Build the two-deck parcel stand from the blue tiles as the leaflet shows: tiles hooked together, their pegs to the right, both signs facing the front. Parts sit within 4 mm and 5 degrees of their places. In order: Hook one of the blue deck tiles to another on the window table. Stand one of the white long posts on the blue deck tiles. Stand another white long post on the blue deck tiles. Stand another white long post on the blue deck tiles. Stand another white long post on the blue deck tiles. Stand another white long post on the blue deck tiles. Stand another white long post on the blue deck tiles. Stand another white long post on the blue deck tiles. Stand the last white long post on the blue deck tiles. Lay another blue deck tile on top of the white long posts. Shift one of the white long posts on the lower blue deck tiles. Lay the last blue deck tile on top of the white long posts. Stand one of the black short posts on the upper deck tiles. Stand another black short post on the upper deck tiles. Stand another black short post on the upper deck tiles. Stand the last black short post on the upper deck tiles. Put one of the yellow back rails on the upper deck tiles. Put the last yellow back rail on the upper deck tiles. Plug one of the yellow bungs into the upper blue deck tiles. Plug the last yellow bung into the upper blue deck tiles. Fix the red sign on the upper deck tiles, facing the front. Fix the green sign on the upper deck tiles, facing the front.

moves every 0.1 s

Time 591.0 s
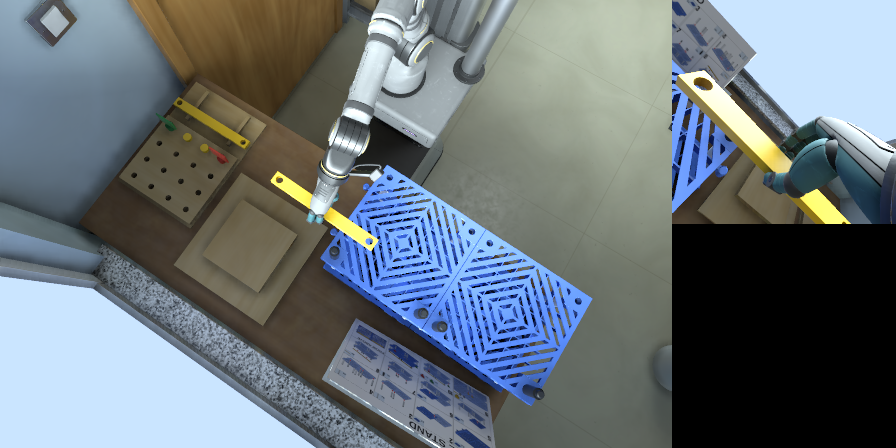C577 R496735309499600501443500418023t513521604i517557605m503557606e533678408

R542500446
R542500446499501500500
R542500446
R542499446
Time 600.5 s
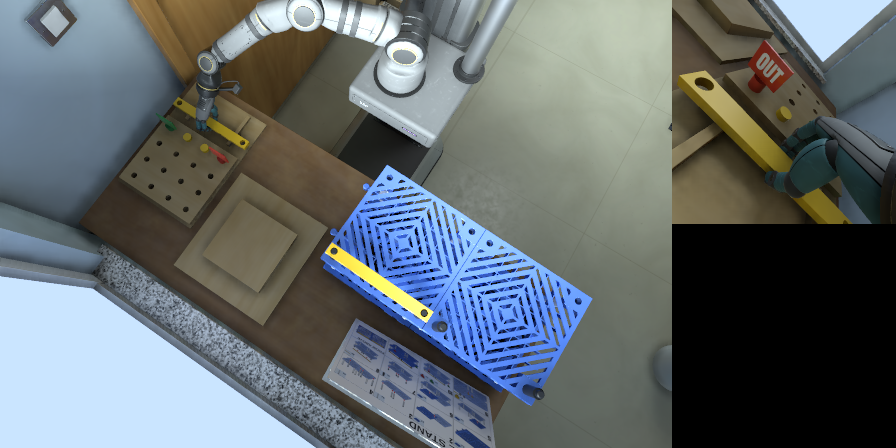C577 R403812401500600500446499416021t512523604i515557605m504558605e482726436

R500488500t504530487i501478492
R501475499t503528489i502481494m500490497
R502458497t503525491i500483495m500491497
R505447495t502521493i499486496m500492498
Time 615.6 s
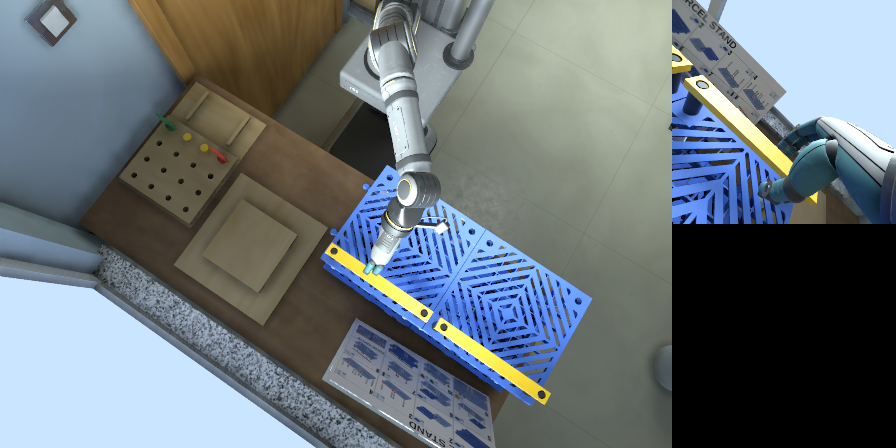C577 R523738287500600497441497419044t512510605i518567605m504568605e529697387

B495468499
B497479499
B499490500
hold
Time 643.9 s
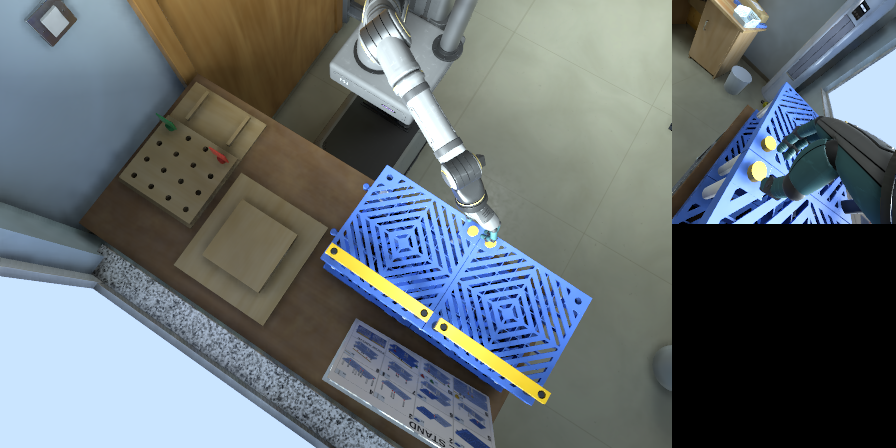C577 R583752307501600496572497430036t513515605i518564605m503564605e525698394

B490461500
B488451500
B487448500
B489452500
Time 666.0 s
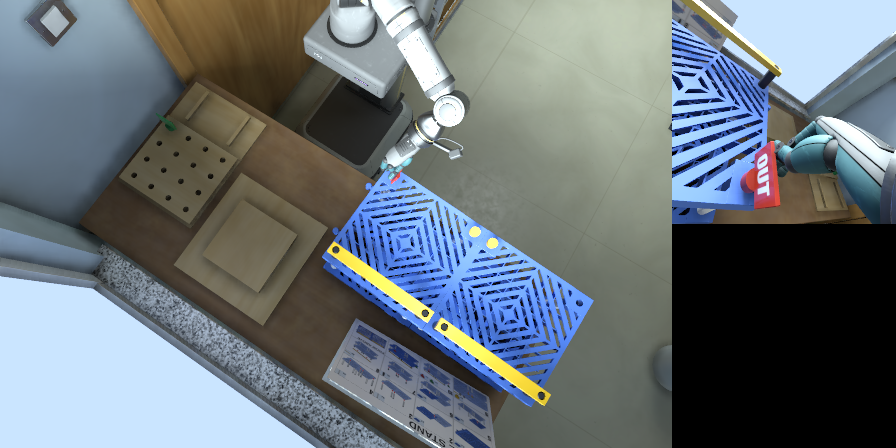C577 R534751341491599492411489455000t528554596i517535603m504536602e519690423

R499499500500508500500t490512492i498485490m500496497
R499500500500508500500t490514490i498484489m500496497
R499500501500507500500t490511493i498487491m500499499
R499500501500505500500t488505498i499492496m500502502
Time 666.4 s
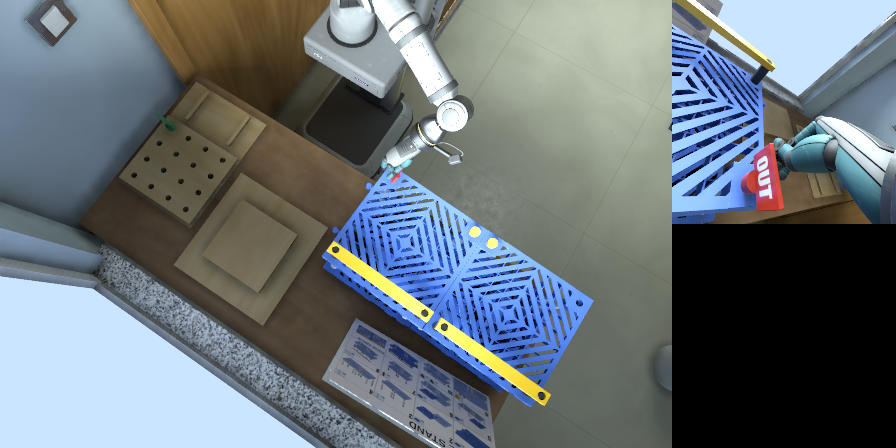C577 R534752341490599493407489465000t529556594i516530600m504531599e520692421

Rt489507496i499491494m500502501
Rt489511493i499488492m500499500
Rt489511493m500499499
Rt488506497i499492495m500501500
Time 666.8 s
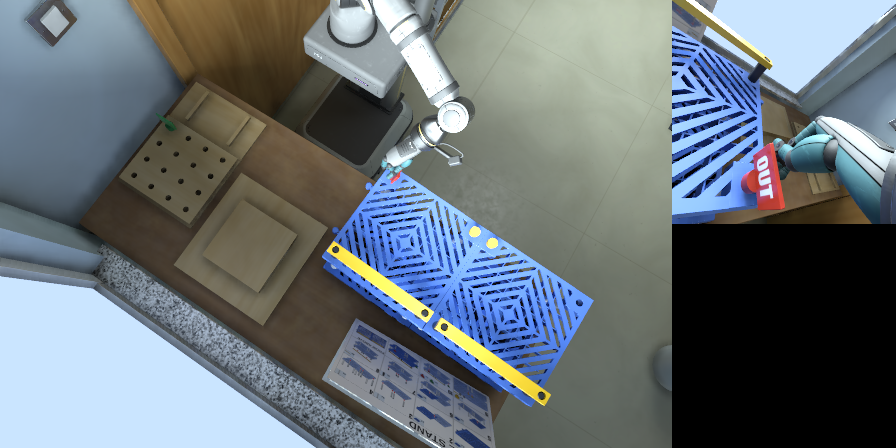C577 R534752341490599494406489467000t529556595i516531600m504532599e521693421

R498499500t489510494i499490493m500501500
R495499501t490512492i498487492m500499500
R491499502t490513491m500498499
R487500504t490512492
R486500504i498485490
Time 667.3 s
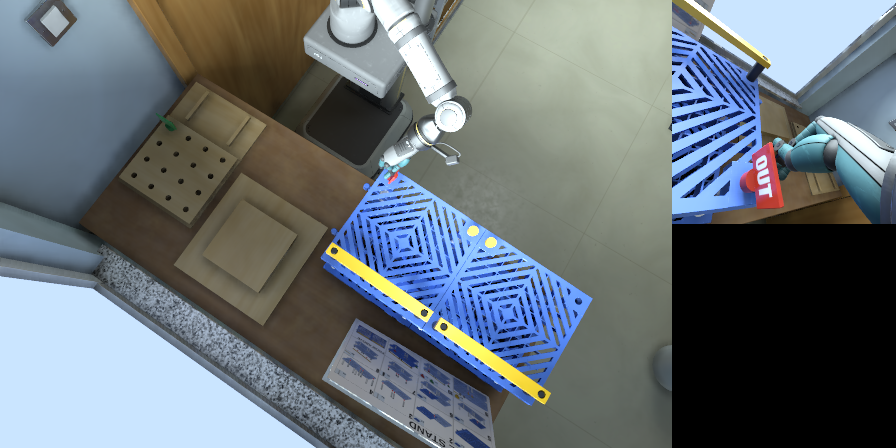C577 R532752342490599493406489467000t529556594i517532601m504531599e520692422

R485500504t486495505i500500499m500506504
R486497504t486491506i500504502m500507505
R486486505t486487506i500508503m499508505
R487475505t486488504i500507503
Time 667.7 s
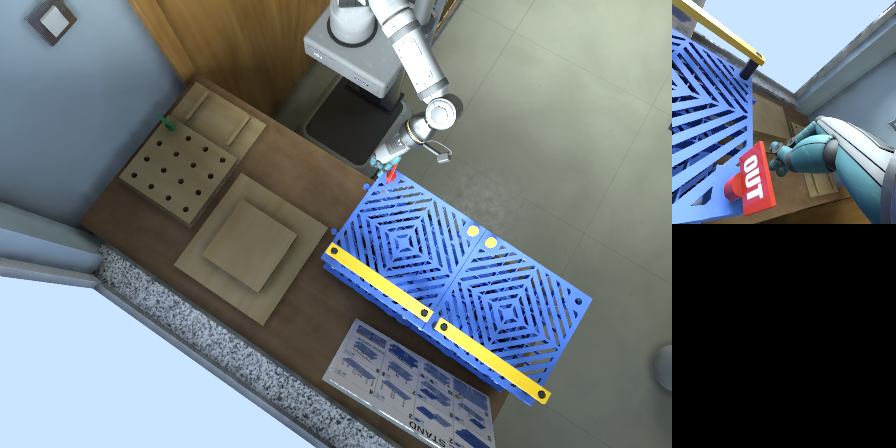C577 R528751343490599493406489467000t528552598i517535603m504537603e518689424

R489468505t486486504i500506502m499503502
R491470504t487488503m500502501
R494480502t488489504m500501500
Rt489490505i499506502
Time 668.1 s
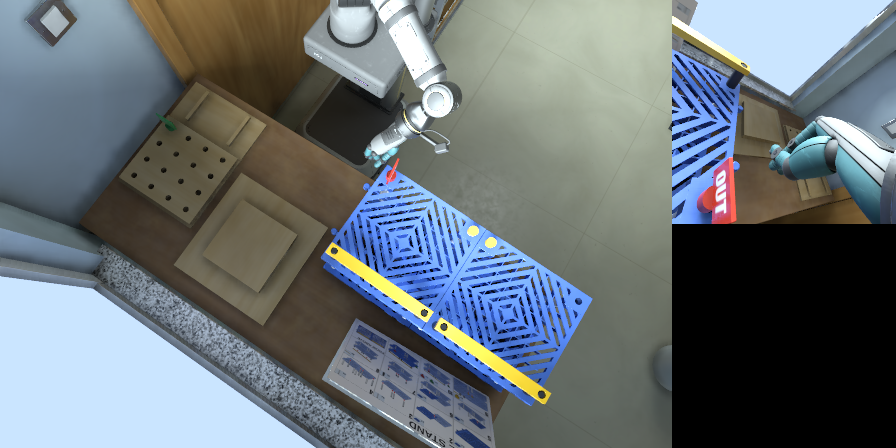C577 R524741345490599493406489467000t526548596i516536603m503541605e516686428

Rt489490506
Rt490490506
Rt490490506i499507501
R498498501t494489507i498507501
R498492501t494485508i498511501m500504501
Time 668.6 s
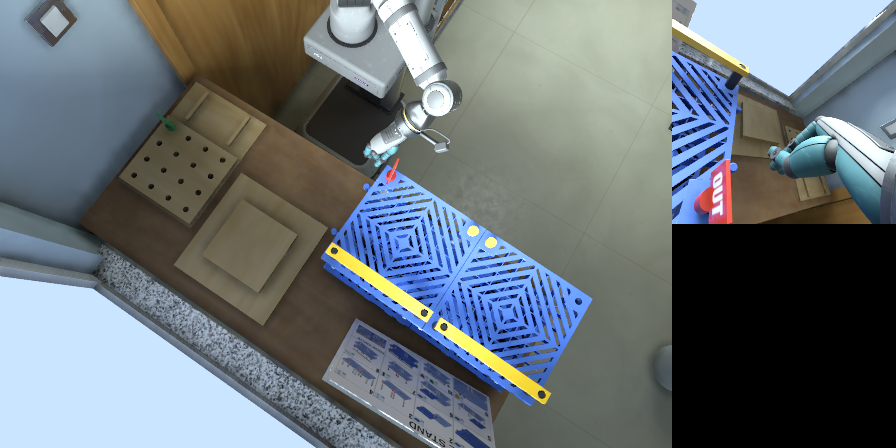C577 R524740345490599494406489467000t526544601i515537604m503541604e516686428

R498485500t493477507i498518501m500511501
R499486500t494477504i499521500m500516501
Rt493483501i500517500m500510500
Rt495491500m500507500
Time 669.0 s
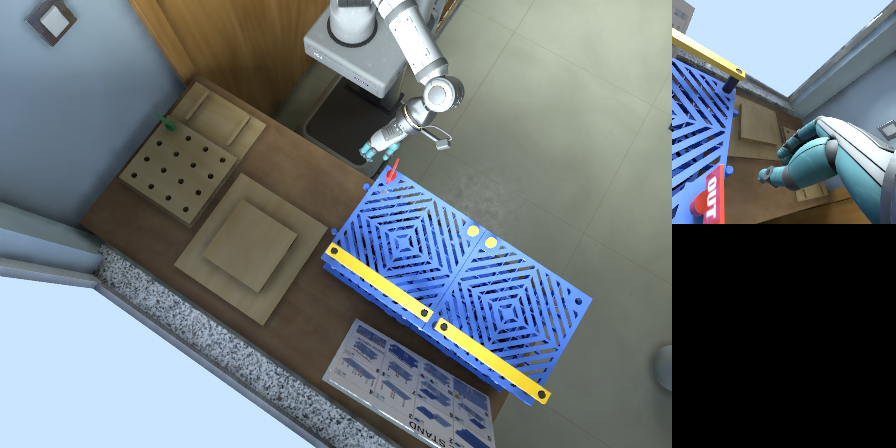C577 R524736345490599494406489467024t518520606i514558604m503555605e516686428

Rt496497499
Rt497500499
Rt498501499
B498506500
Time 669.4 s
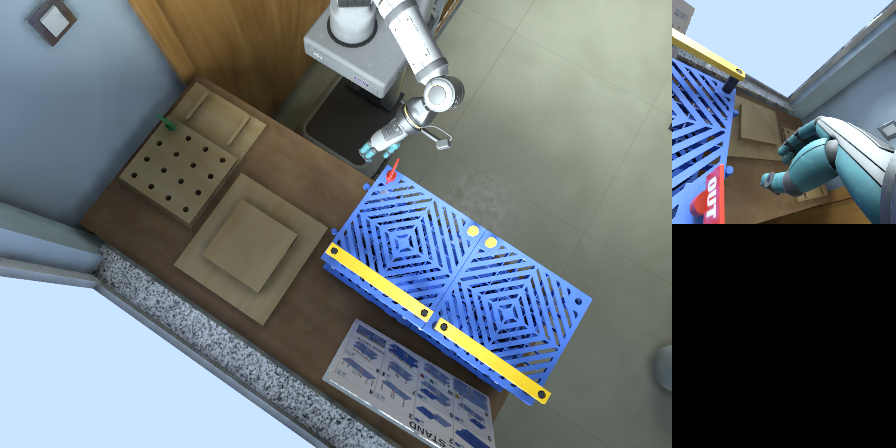C577 R524736345490599494406489467027t514519605i514560604m503557605e516686428

B494516500
Rt499501500 B490529500
B486540500
B482550499
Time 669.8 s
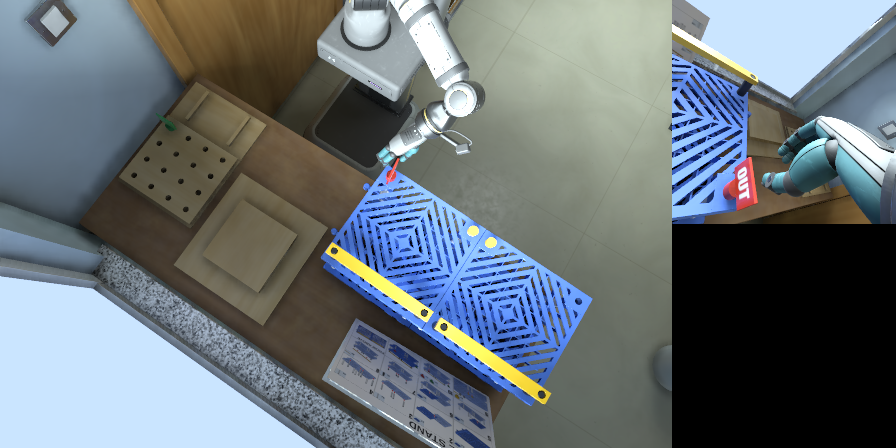C577 R537736341490599494406489467026t513520605i514560604m503557605e527686426

B479557499
B477563499
B477565500
B477565500
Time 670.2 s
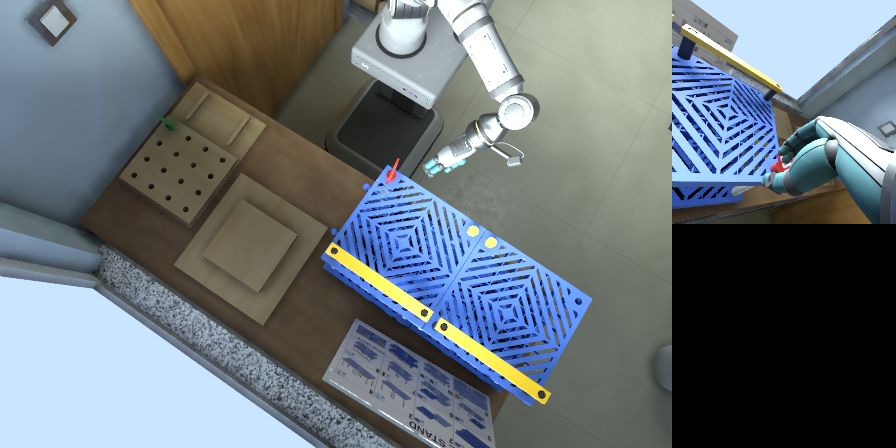C577 R560736335490599494406489467026t513520605i514560604m503557605e552686419

B478563499
B479558499
B482551499
B485541500
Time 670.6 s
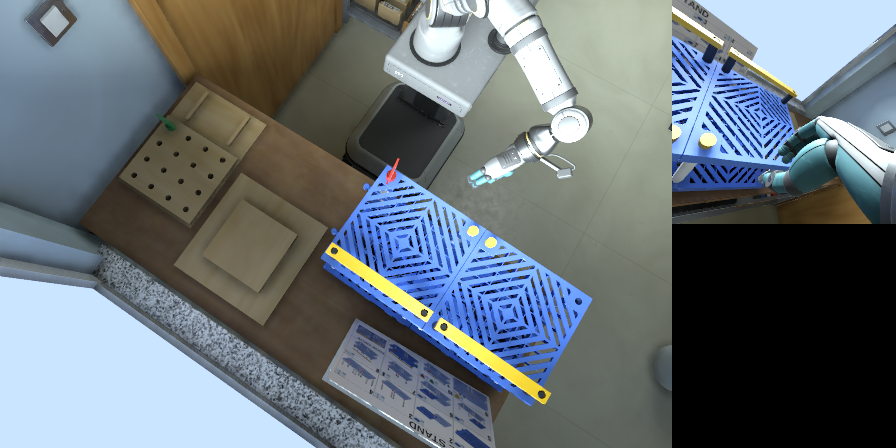C577 R586736329490599494406488468026t513520605i514560604m503557605e576686413

B489531500
B493518500
hold
hold
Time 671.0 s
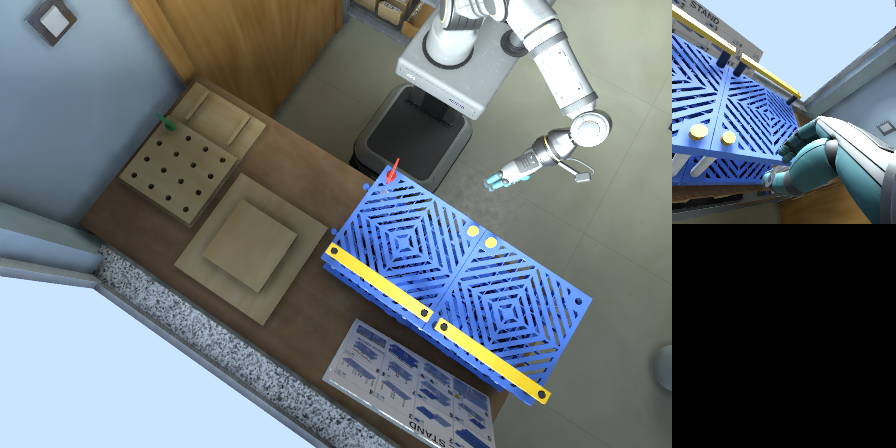C577 R593736327490599494406488468026t513520605i514560604m503557605e585686411

hold
hold
hold
hold
hold
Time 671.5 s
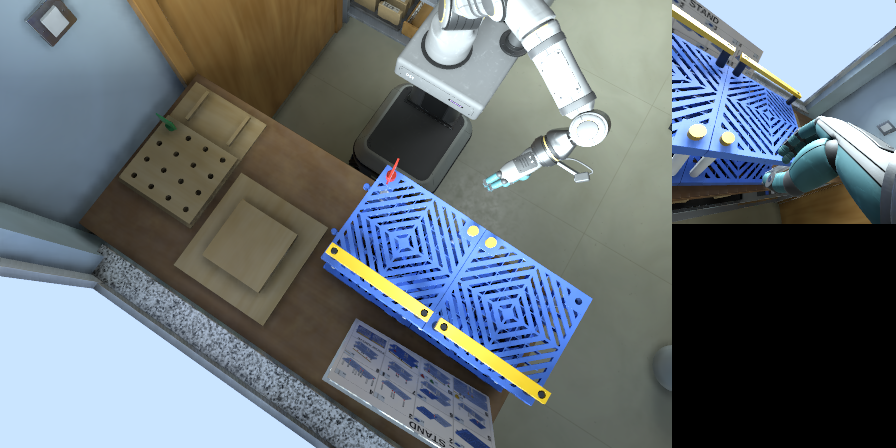C577 R592736327490599494406489468026t513520605i514560604m503557605e585686411

R487500503500504499500
R473501507501509499500
R456502511501516498500
R446503514501520497500
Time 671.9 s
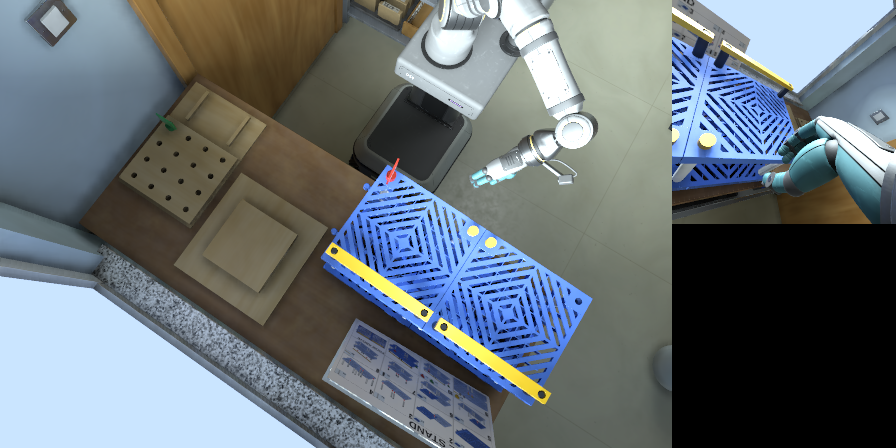C577 R583737329491599495403490479026t513520605i514560604m503557605e583685412

R441503515501523497500
R439502516501524496500
R438503516501525496500
R438502515501526496500
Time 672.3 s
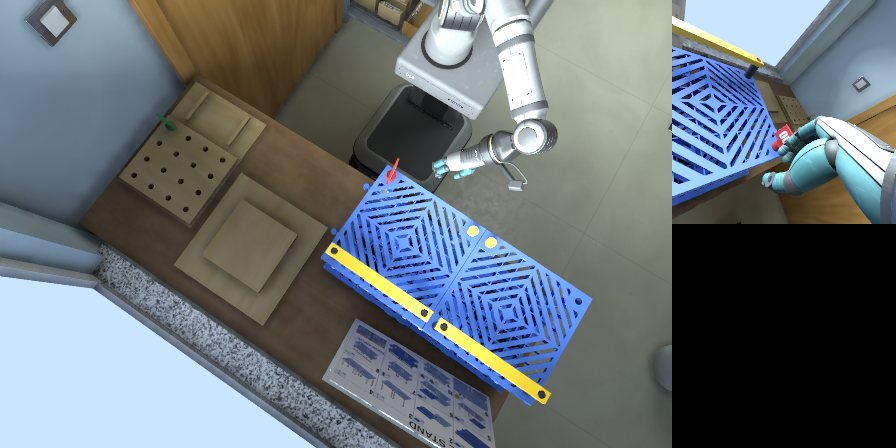C577 R562738334495600498400495508026t513520605i514560604m503557605e578684413

R438503516501525496500
R439503516501524497500
R443504515500521497500
R449506513500519498500
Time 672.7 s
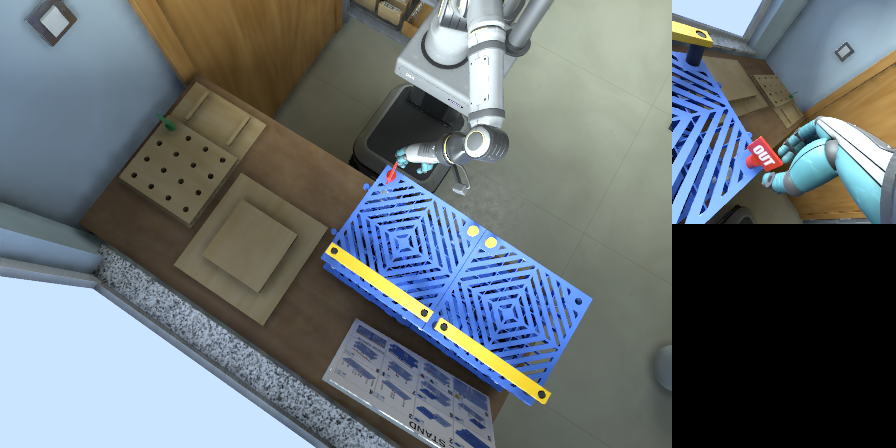C577 R542739339499600500406499535026t513520605i514560604m503557605e572686411

R463512509500513498500
R477517506500508499500
R490515503
hold
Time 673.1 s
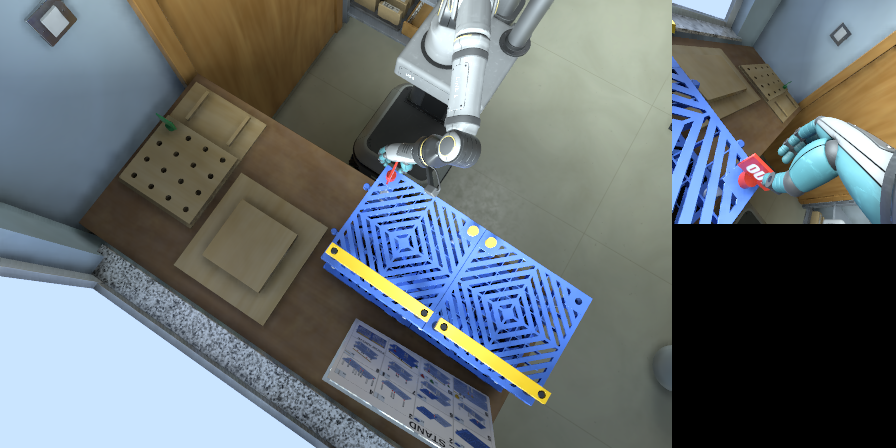C577 R534744341500600500410500544026t513520605i514560604m503557605e569688409

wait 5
R500500500
hold
hold
R500507500t499506500i501501500m500495500
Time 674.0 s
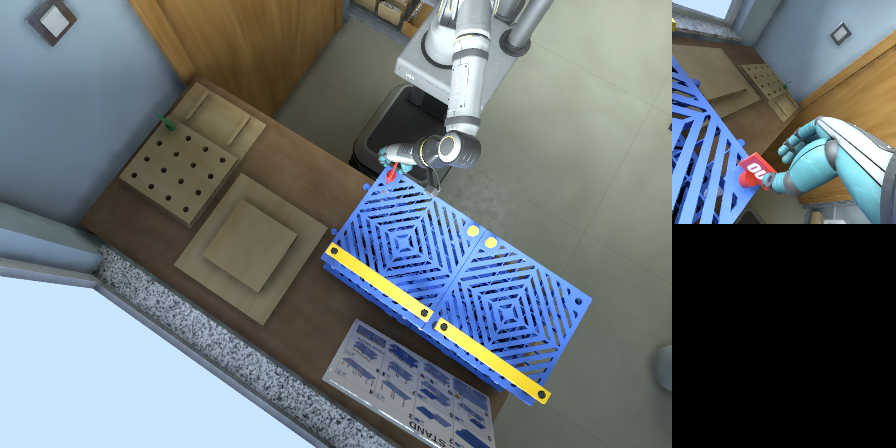C577 R534745341500600500410500544025t513520605i514560604m503557605e569688409

R500514501i501495500
R501519501t500510497i501500499m500497499
R501519501t500503499i501503500m500498499
R500513500i501500501m500499500
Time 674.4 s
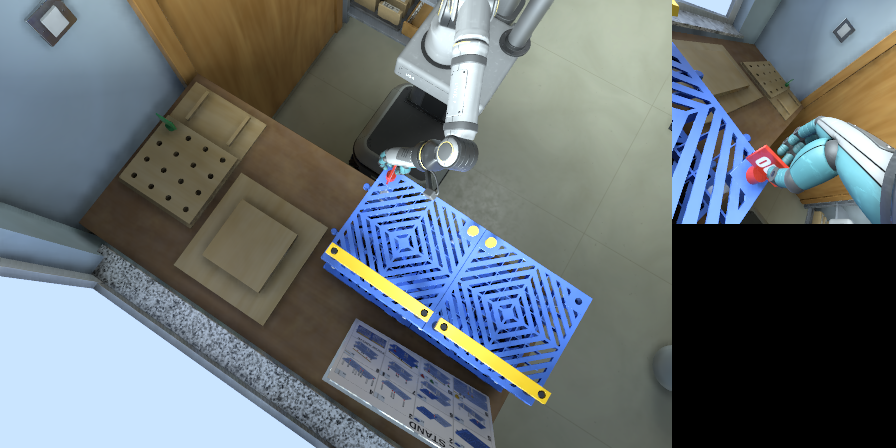C577 R535751341500600500410500544015t513529604i516561604m503553605e569688409

Rt500498501i501495501
Rt501506498i501497499m500498499
Rt502522491i500488496m501492496
Rt500499500i501499500m501500500
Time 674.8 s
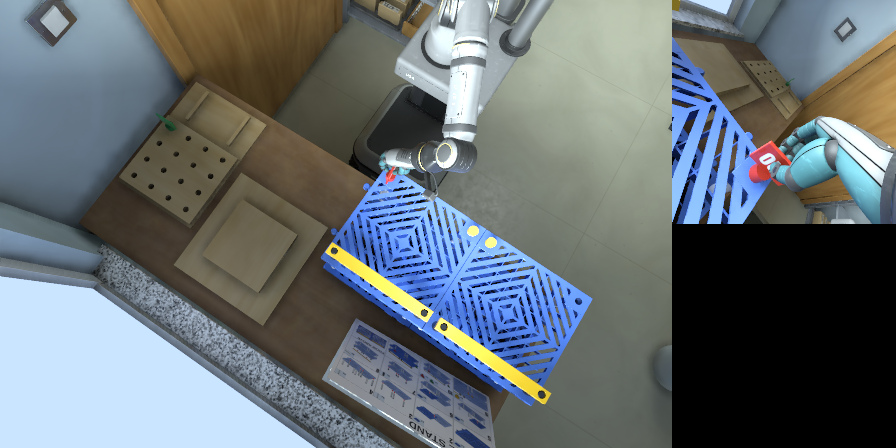C577 R535752341500600500410500544001t514537601i516553603m504549603e569689408

Rt499497502i501492500m500499501
Rt498487506i502491500m500499503
Rt499494504i501491500m500499502
Rt500499501i500492500m500499501
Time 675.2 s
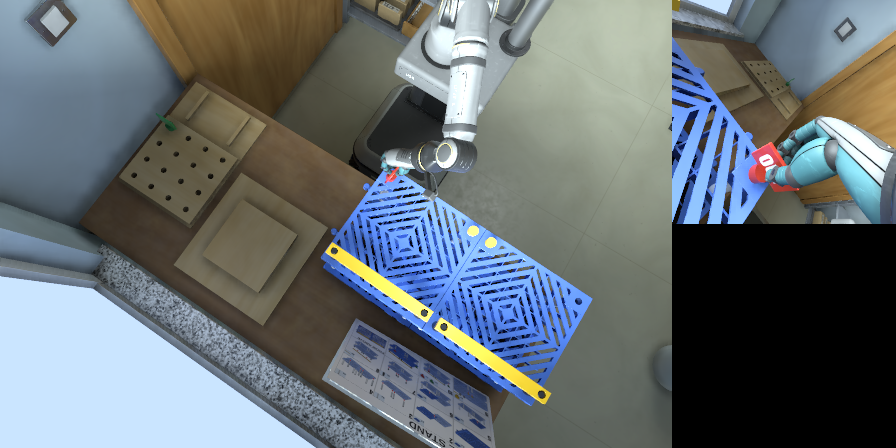C577 R535752341500600500410500544008t512526606i518546604m504549606e569689408

Rt501504499i500497501m500500499
Rt501504498i500501501
Rt501505497i500503502
Rt501506496i499504502
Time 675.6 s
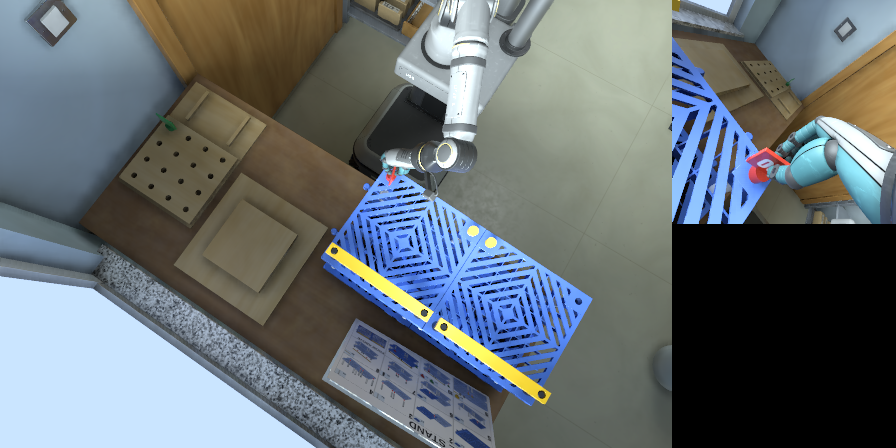C577 R535752341500600500410500544004t513531604i518547606m504549605e569689408

Rt501506496i499503501
Rt500504498i499500500
Rt500501501i499497499
Rt499498503m500499500
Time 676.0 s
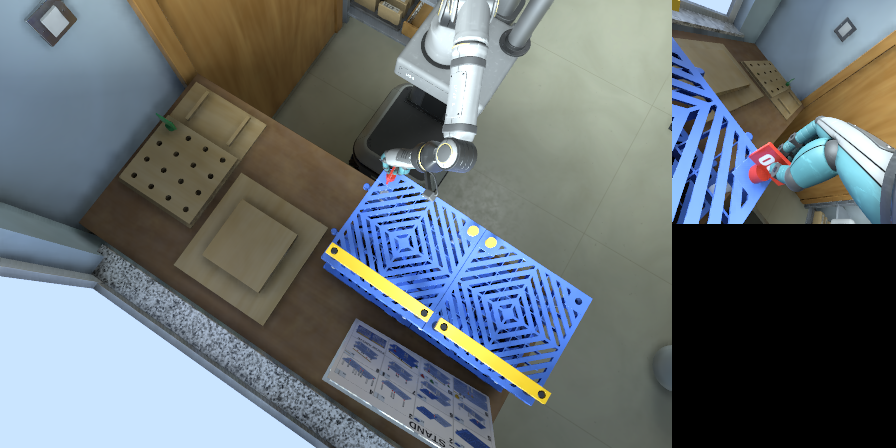C577 R535752341500600500410500544003t513533603i517548607m504549605e569689408

Rt498495504
Rt498494503i500498499
R500500501500499500500t499495502
R500500501500496500500t501500500
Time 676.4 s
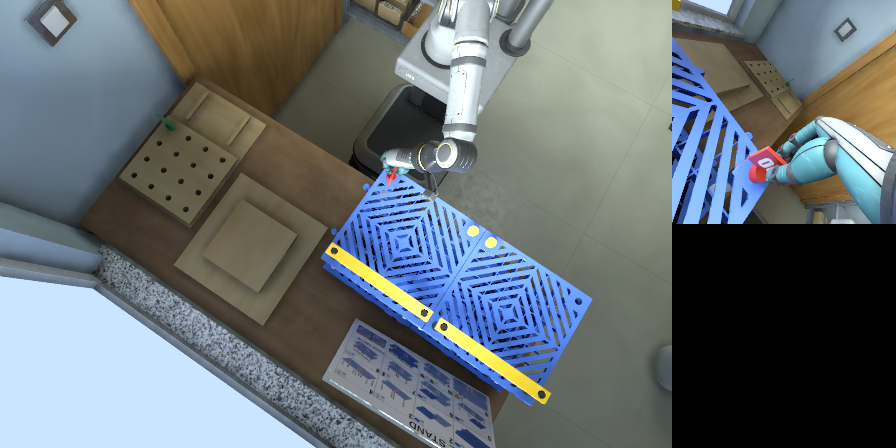C577 R535752341500600500410500543008t511527607i517546605m504549605e569689408

R500500501500493500500t501503499
R499500500500493500500t501504498
hold
Rt501501499
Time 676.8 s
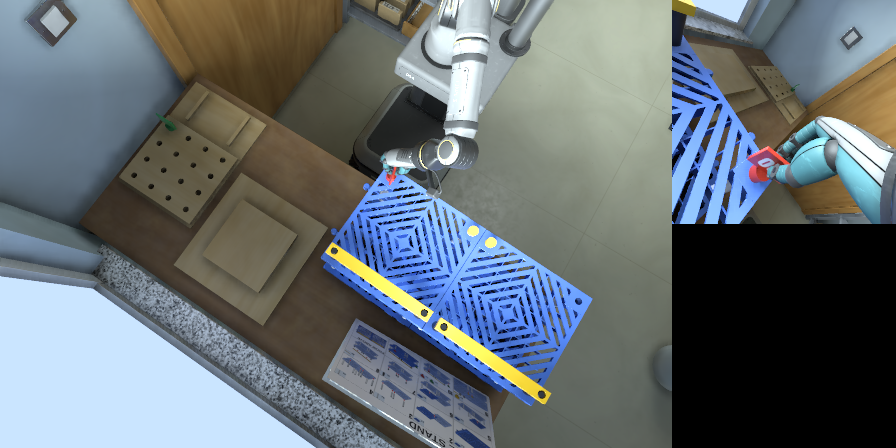C577 R535752341500600500407500537004t512530605i517546606m504549605e569687410

Ri500499499
Rt501505499i501496498m500498500
Rt501508498i501494497
Rt501510498i501493496
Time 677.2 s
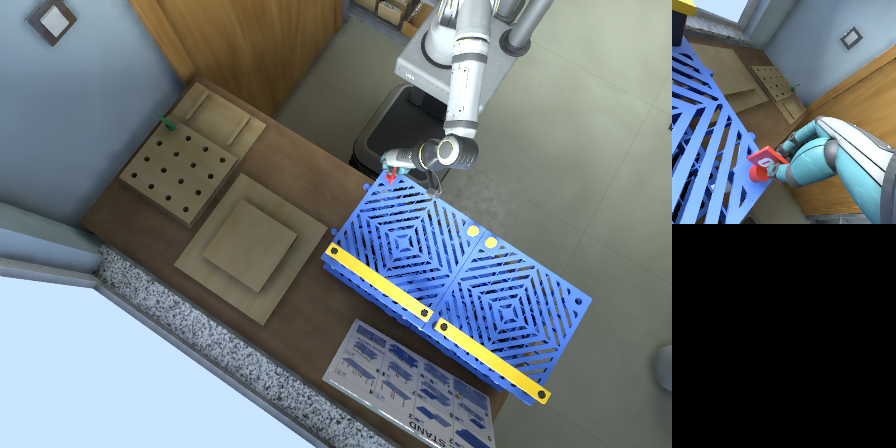C577 R535752341500600500407500537002t513532605i518545604m504548606e569687410

Rt501511497i501492496
Rt500511497i500491496m500497499
Rt500512496
Ri497490497m499495498
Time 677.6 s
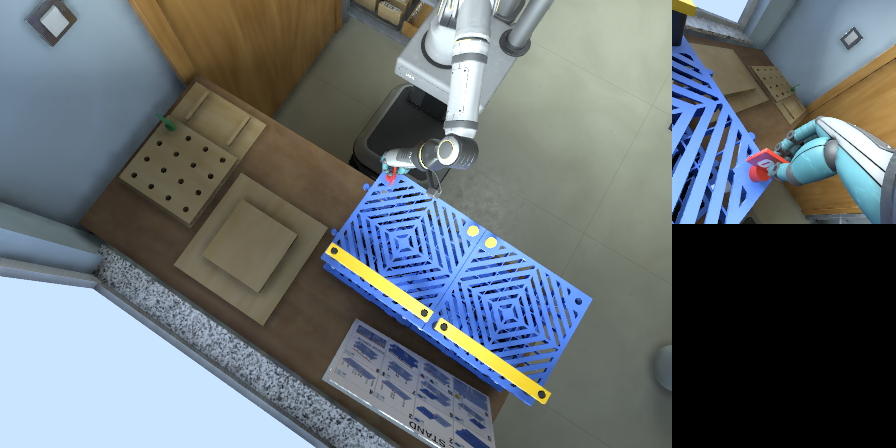C577 R535752341500600500407500537001t512532605i520543604m504548606e569687410

Rt501513495i497492498m499494497
hold
hold
R499500500500496500500
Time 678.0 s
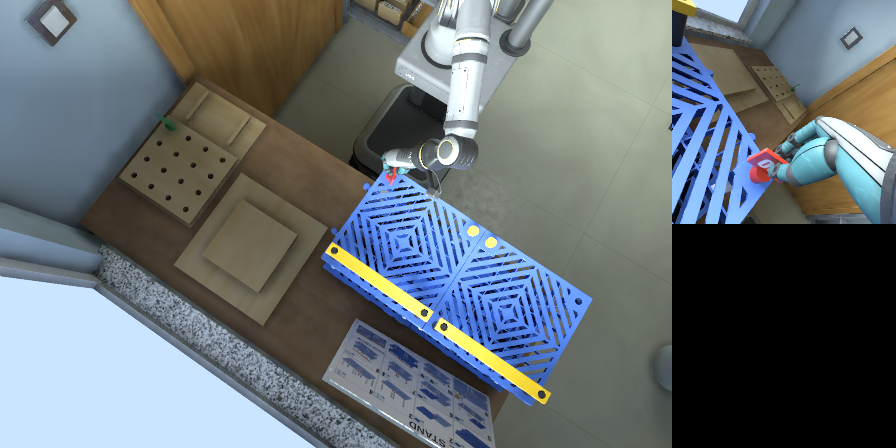C577 R535752341500600500407500537001t512532605i518543605m502547605e569687410

R499500501500492500500
R499500501500487500500
R498500501500485500500
R498500501500483500500
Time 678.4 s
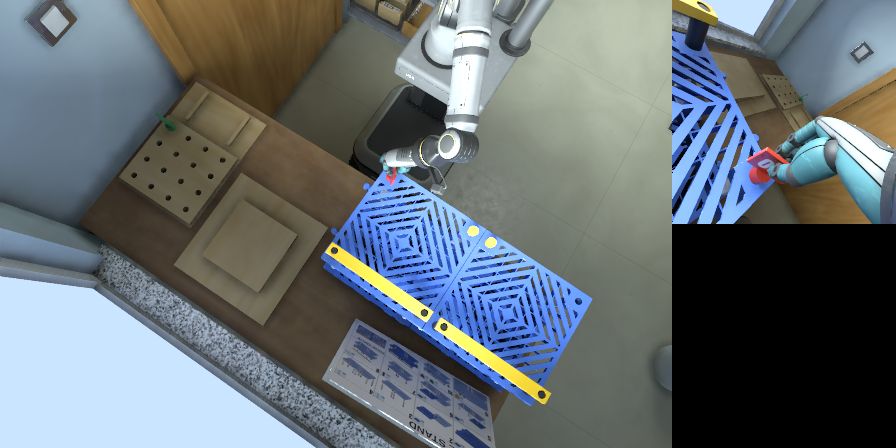C577 R535752341500600500403500523001t512532605i518543605m502547605e570686413

R498500501500481500500
R499500501500479500500
R499500500500478500500
R499500500500478500500
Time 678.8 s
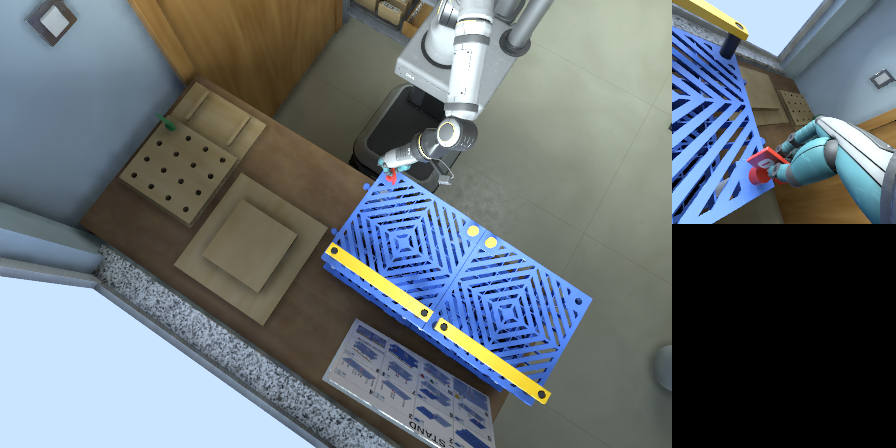C577 R534752341500600500400500498001t512532605i518543605m502547605e571682418

R499500500500477500500
R499500501500477500500
R499500501500477499500
R499500500500477499500
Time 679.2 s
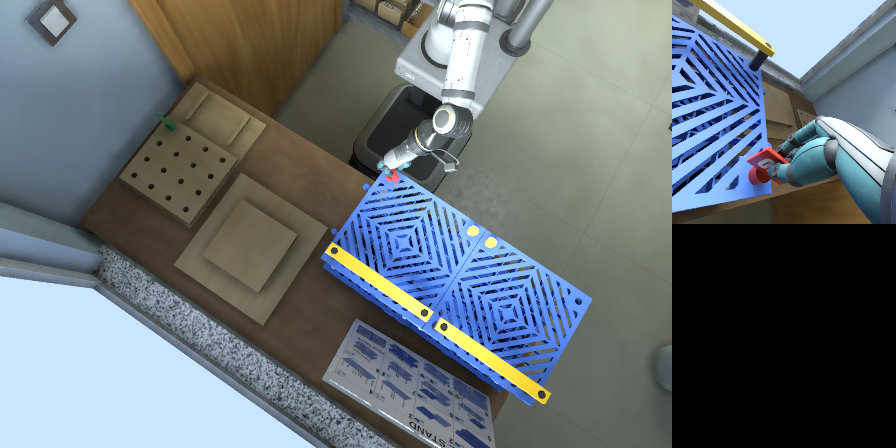C577 R534752341500600500404500471001t512532605i518543605m502547605e571680424

R499500500500478500500
R500500500500479500500
R500500500500480500500
R499500500500481500500
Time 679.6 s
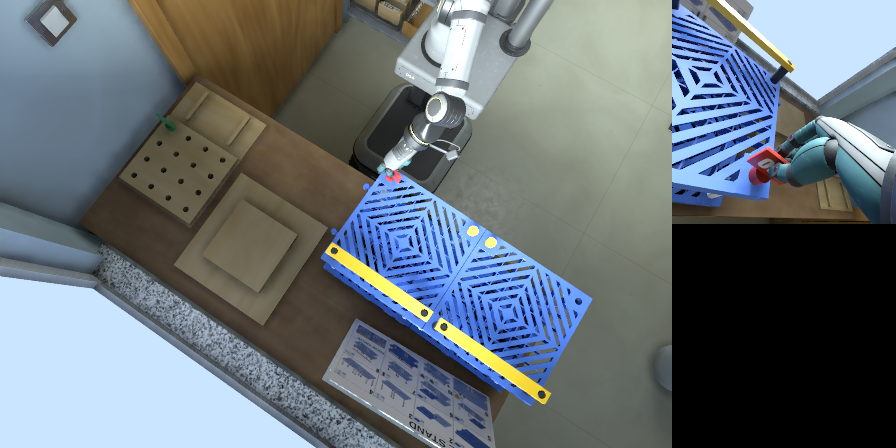C577 R535752341500600500415500447001t512532605i518543605m502547605e572678428

R499500500500482500500
R499500500500484500500
R499500501500487500500
R499500501500492500500
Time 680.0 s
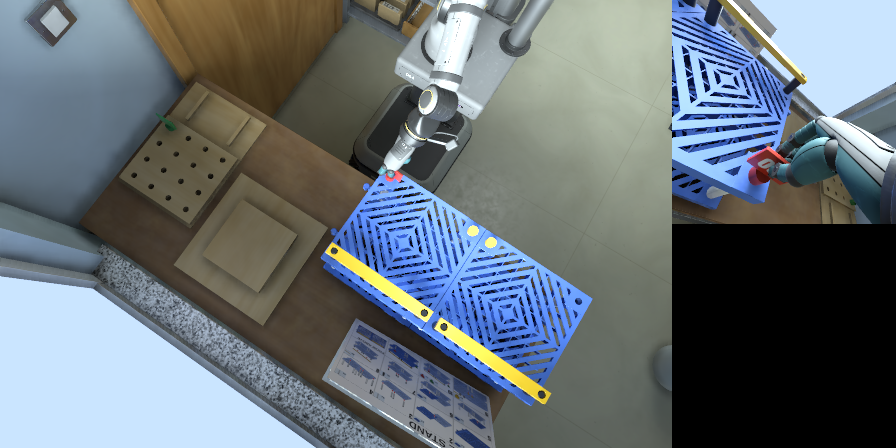C577 R535752341499600500426500433001t512532605i518543605m502547605e572677431

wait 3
Rt500501499i499500499m501500500
Rt500501500i499500500
Rt500499500i500501500m500501500
Ri501501500m499501500
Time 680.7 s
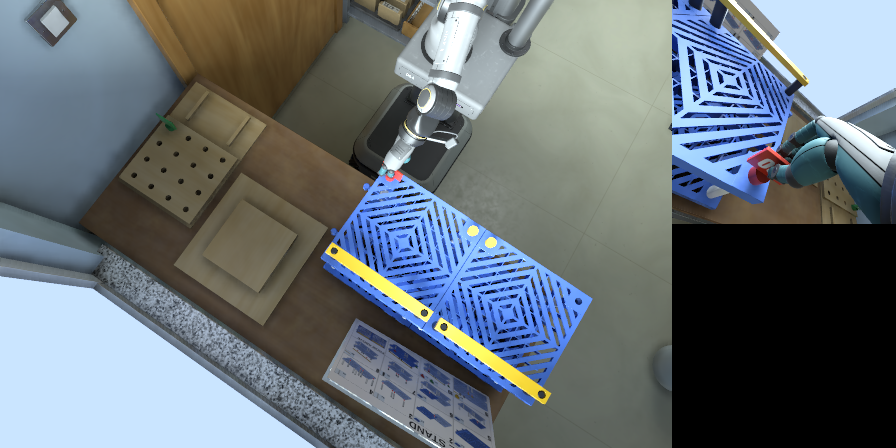C577 R535752341499600500427500431004t512530605i518545605m502548605e572677431

Rt500499500i501501500m499502500
Rt500498500i500502500m499503500
Rt500495500i500506500m500505500
Rt501491499i500511500m501509499
Ri500510500m501507500
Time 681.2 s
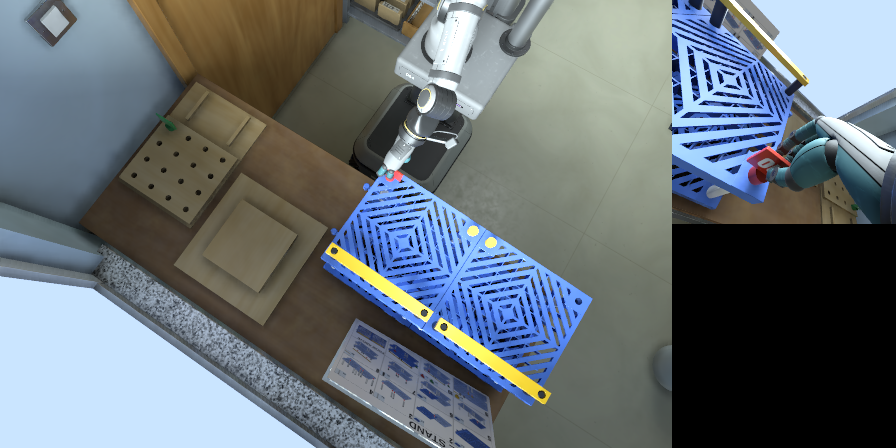C577 R535752341499600500427500432013t512526605i519550605m502553605e572677431

Ri499507500m501505500
Rt500498500
Rm501501500
Rm501500500
hold
R499499500
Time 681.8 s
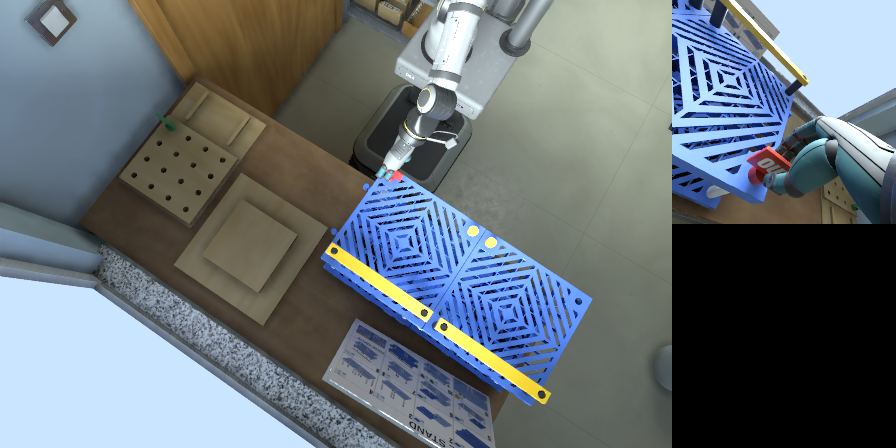C577 R535752341499600500427500432024t512521604i518557605m504558605e572677431

R499492500
R499484500
R500475500
R500471500
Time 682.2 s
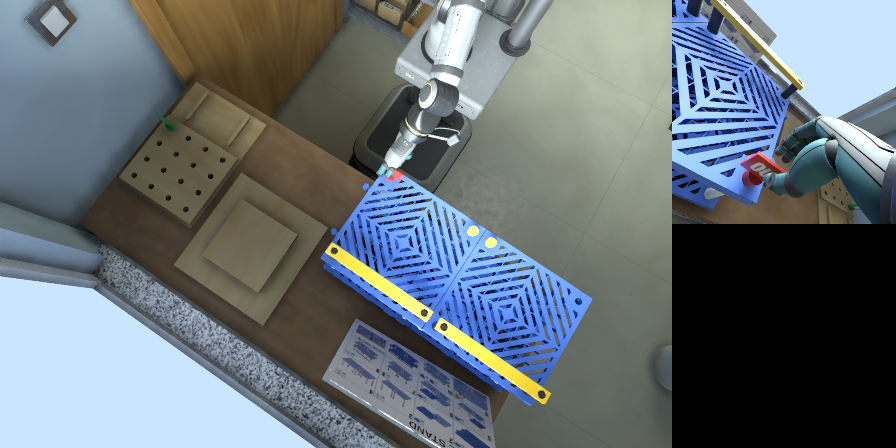C577 R535747341499600500427500431024t512521604i518557605m504558605e573677433

R499472500
R499477500
R499486500
hold
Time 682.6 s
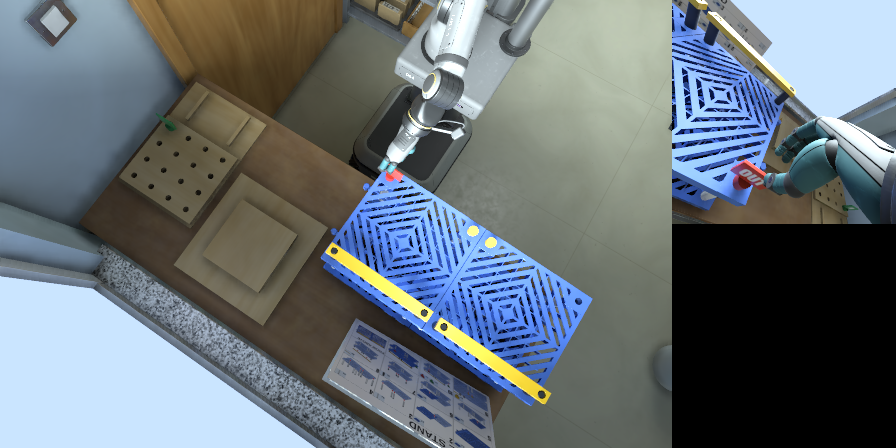C577 R535740341499600500427500431024t512521604i518557605m504558605e574676435

R499498500
hold
hold
R499508500500496499500t500505500i500496500m500495500
R499516500500493499500
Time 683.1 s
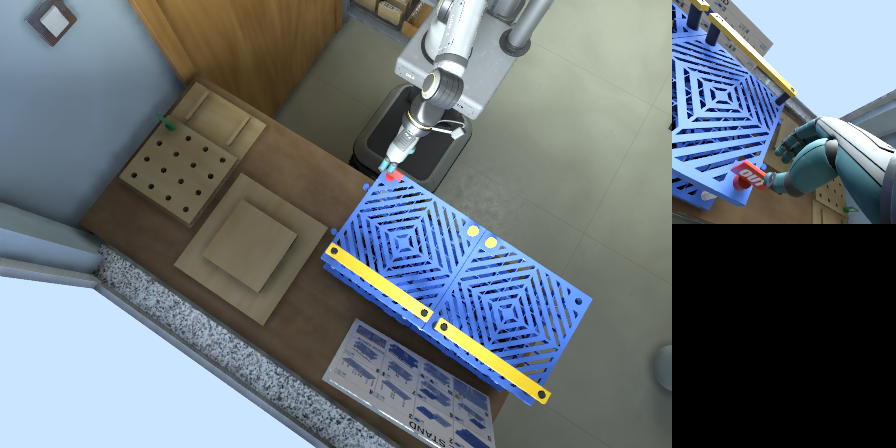C577 R535740341500600500429500430020t512522604i518556605m504556605e574676435

R498524501500491500500t500505500
R499525501500490500500t501504499m500499500
R499524501500490500500t501512496i500493498m500496498
R499521500500491500500t500501500i500499500m500499500
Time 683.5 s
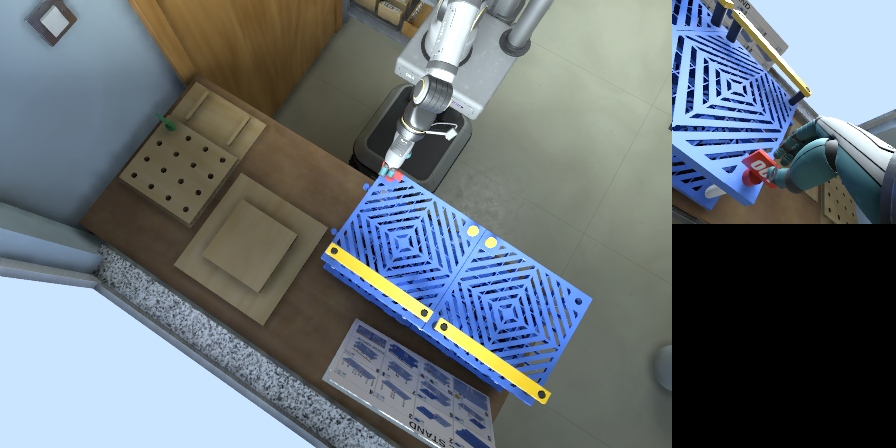C577 R535749341500600500437500422007t513531603i518550604m504551604e573677434

R499515500t501507498i500496499m500497499
Rt501511496i500493498m500496499
Rt500498500i500501500m500501500
Rt499492502i500504501m500502501
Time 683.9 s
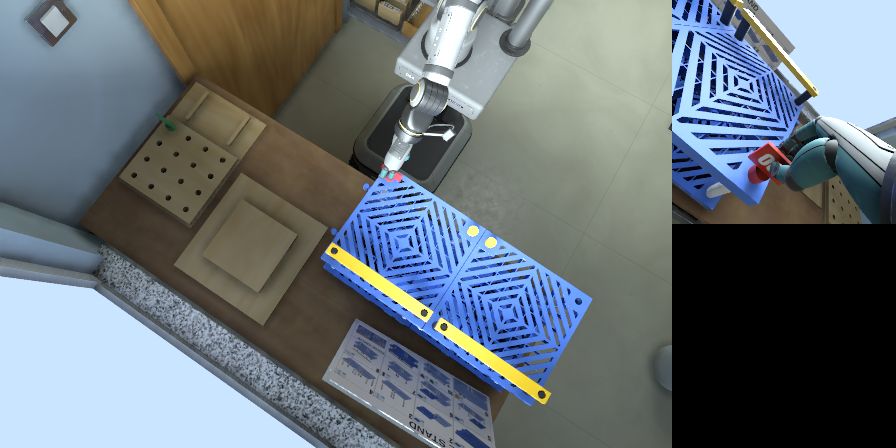C577 R535752341500600500440500420004t513533602i518549604m504550604e572677433

Rt499490503i500505502m500503502
Rt500496502i500501501m500499501
Rt501504501i500492499m500494500
Rt501506500i500491499
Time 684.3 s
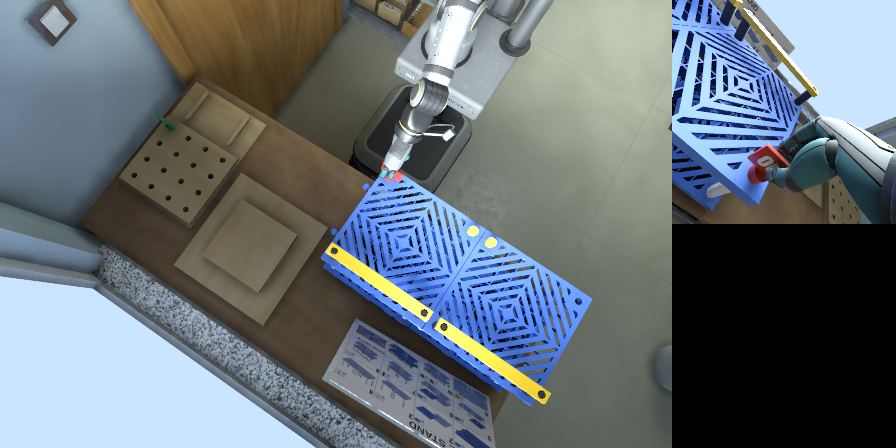C577 R535752341500600500440500420007t513528605i518549605m504549605e572677433

hold
hold
Rt500503500i500496499
Rt500505499i499495498m500498500
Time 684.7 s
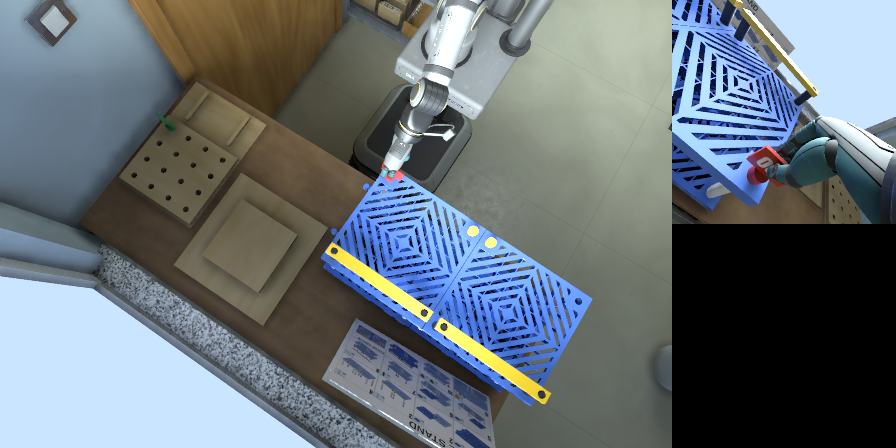C577 R535752341500600500440500420002t513530605i518545605m504546605e572677433

Rt500506499i499494498
Rt500508498i499494497m500497500
Rt500509497i499493497
Rt500510496m500498499
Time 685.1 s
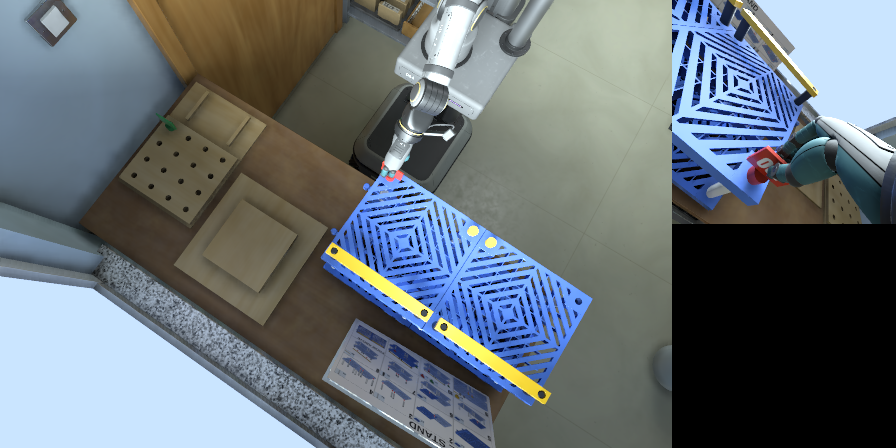C577 R535752341500600500440500420001t512531605i517544604m503545606e572677433

hold
hold
hold
Rt500501500i501500500m500500499
Rt500501500m500500499
